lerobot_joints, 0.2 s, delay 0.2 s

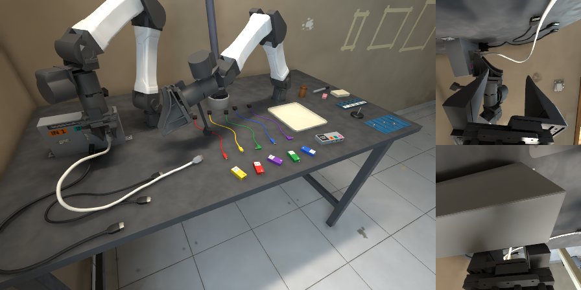R joints -52 -16 132 59 81 -51, 171 -453 59, 18 2 -98, 0 100 2, 34. L joints 68 38 86 -14 74 -25, 271 -299 108, 9 -94 -32, 95 -2 32, 75. Camera 772 -369 437, -70 34 -62, 42 91 3
{"right_j1.pos": -51.5, "right_j2.pos": -16.5, "right_j3.pos": 131.6, "right_j4.pos": 59.3, "right_j5.pos": 81.2, "right_j6.pos": -51.3, "right_grip.pos": 45, "left_j1.pos": 68.1, "left_j2.pos": 37.9, "left_j3.pos": 85.9, "left_j4.pos": -14.2, "left_j5.pos": 74.5, "left_j6.pos": -25.2, "left_grip.pos": 100}

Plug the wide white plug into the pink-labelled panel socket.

{"right_j1.pos": -50.2, "right_j2.pos": -16.4, "right_j3.pos": 125.5, "right_j4.pos": 65.0, "right_j5.pos": 81.3, "right_j6.pos": -50.0, "right_grip.pos": 55, "left_j1.pos": 67.2, "left_j2.pos": 30.4, "left_j3.pos": 94.5, "left_j4.pos": -15.3, "left_j5.pos": 73.5, "left_j6.pos": -25.2, "left_grip.pos": 100}
